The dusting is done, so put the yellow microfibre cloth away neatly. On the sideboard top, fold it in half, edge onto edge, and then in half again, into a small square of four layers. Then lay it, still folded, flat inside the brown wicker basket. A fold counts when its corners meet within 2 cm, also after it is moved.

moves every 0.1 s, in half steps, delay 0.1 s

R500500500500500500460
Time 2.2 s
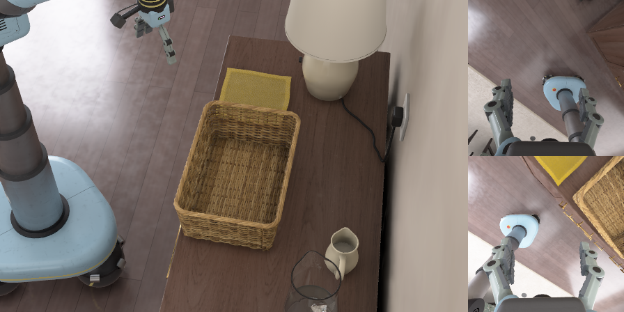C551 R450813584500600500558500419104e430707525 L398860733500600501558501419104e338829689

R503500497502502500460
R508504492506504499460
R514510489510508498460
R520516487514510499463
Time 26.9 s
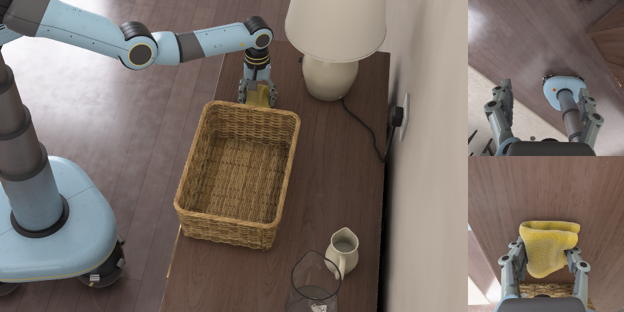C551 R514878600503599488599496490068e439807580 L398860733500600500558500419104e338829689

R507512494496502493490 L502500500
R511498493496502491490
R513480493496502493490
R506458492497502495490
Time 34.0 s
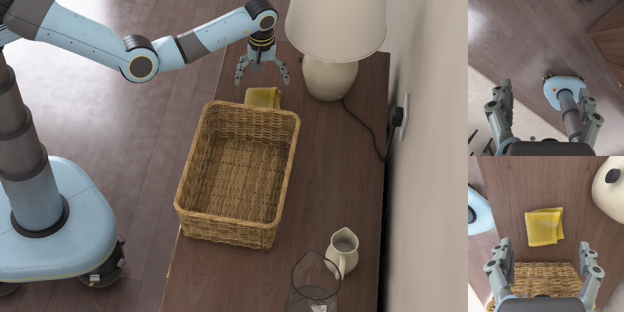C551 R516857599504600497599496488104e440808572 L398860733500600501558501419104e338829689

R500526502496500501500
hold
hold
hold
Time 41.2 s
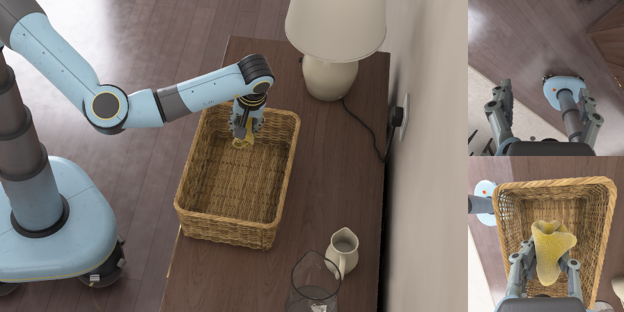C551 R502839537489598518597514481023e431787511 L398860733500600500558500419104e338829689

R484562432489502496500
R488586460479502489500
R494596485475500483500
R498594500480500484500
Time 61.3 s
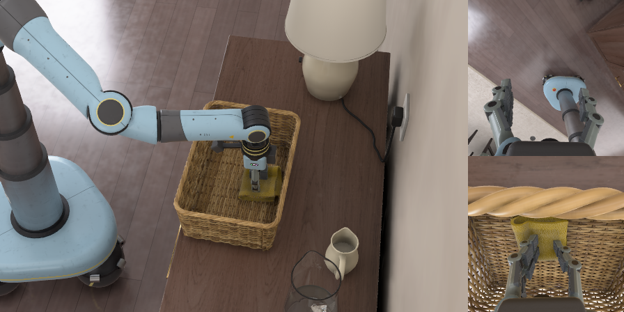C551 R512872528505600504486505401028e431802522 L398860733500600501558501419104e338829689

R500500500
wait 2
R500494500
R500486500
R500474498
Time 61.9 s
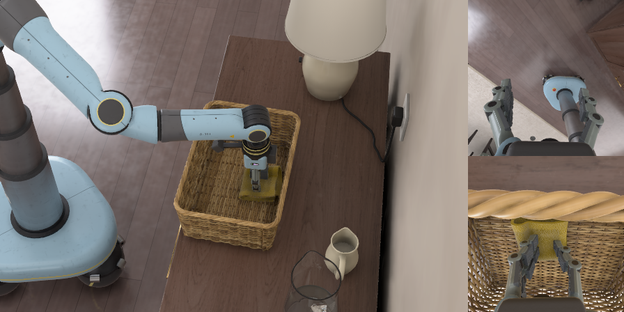C551 R512870528505600504486505401028e430802522 L398860733500600501558501419104e338829689

R500466498
R500460500
R500460500
R498474500
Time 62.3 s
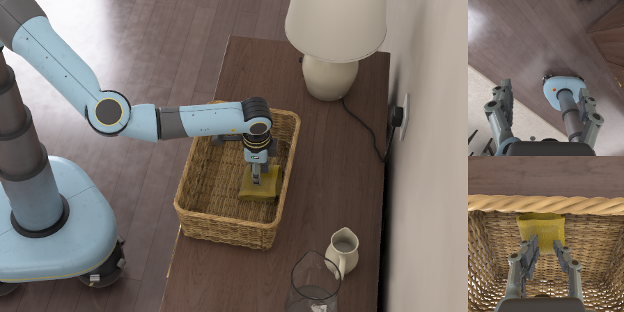C551 R512864528505600504486505401028e430799519 L398860733500600501558501419104e338829689

hold
hold
hold
R498480500500500500540
R496456501500500500540
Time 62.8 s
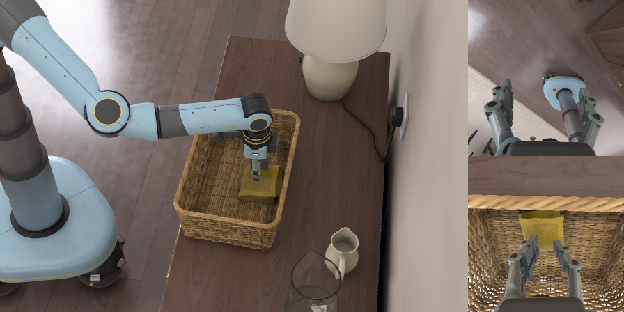C551 R512862528505600504486505401028e430797517 L398860733500600501558501419104e338829689

R494436499500500500540
R492426500500500500540
R490416500500500502540
R490412502500500502539
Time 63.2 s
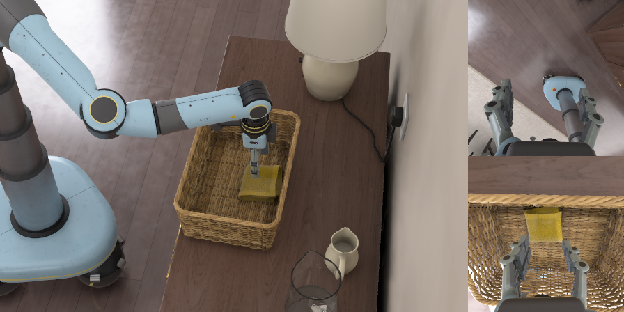C551 R511850528505600504486504401065e429792512 L398860733500600501558501419104e338829689

R488416503
R486428503
R486442501
R490454500
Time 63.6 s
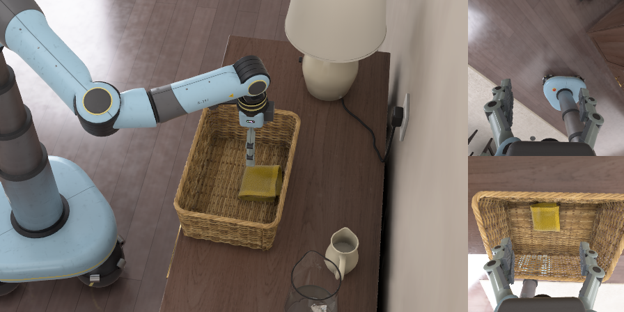C551 R508832529505600504486504401104e429778504 L398860733500600501558501419104e338829689

R494474501
hold
hold
R500498498
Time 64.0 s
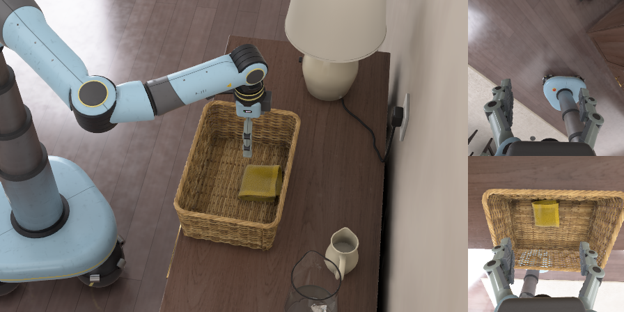C551 R507827529504600504486504401104e429775503 L398860733500600501558501419104e338829689

hold
hold
hold
hold
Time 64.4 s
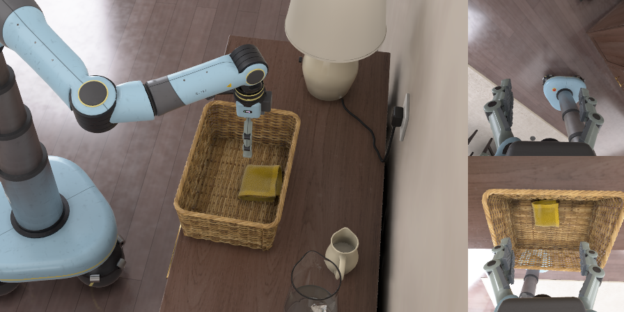C551 R507827529504600504486505401104e429775503 L398860733500600501558501419104e338829689

hold
hold
hold
hold
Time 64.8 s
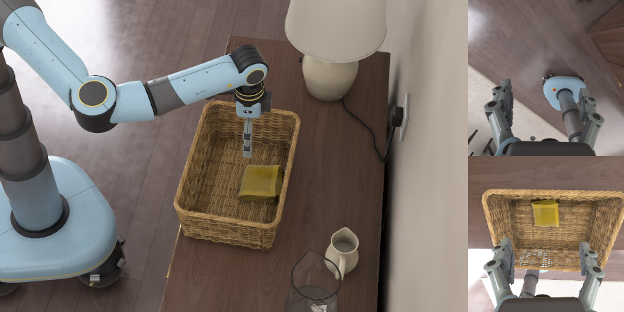C551 R507827529504600504486505401104e429775503 L398860733500600501558501419104e338829689

hold
hold
hold
hold
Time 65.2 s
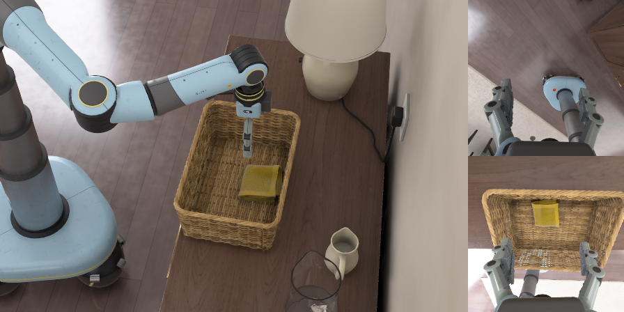C551 R507827529504600504486505401104e429775503 L398860733500600501558501419104e338829689

done
